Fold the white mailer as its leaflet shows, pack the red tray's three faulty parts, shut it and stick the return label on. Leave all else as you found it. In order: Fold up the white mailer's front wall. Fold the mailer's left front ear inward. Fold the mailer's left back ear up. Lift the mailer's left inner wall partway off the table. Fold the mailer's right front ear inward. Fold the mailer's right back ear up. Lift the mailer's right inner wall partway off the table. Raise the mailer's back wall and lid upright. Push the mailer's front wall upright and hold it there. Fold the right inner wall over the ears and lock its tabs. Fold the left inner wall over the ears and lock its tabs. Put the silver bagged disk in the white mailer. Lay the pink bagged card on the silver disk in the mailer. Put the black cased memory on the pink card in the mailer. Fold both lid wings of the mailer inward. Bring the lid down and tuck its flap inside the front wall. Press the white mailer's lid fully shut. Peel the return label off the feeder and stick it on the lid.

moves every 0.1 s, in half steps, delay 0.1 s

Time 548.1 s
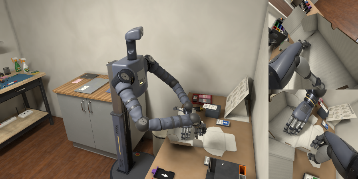C524 R595720531512599495544499590023t515528624i521565625m504567625r487565622l472567609e505671504 L581746574501600498534501594096t516530613i521380615m504377613r488377611l471382591e578680672

R516512501497488497500t501518495i500491498m500496499
Rt500504499i500498500m500499500
Rt500494502i500504501m500500501
Rt499489503
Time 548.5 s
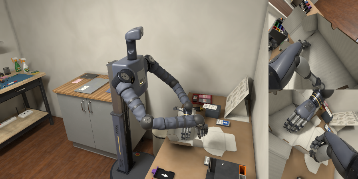C524 R599722533515599494533500594006t516540621i521558624m504563624r487565622l472567609e510670507 L581746574501600498534501594096t516530613i521380615m504377613r488377611l471382591e578680672

hold
R504508499
R503522497
R503536497
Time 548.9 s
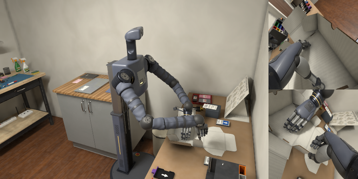C524 R599722533515599494533500594020t515529624i521564625m504564625r487565622l472567609e509671507 L581746574501600498534501594096t516530613i521380615m504377613r488377611l471382591e578680672

R503542497
R504540499
R504540499
R503538497
